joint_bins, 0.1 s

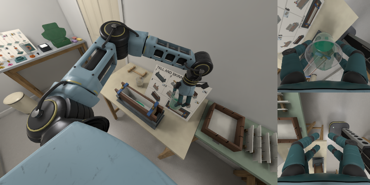R joints 74 91 -67 131 94 -95 -140, 347 -342 1176, 0 0 -100, -100 1 0, 20, tips 19 -18 131, 19 18 131, -19 18 131, -19 -18 131. L joints 107 24 -108 94 -75 79 -78, 471 62 1158, 0 2 -100, -81 -58 -1, 55, tips 18 36 131, 19 -36 131, -19 -36 131, -19 36 131. Torso joints 877. Base. Head 39 51. Camera 113 46 1572, 49 40 -78, 63 -78 0

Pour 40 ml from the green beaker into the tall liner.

128 128 128 128 128 128 128 45 128 128 128 128 128 128 128 128 128 128 128 128 125 113 129 113 130 128 120 92 128 128 128 128 128 128 128 128 128 128 128 128 128 128 128 128 128 128
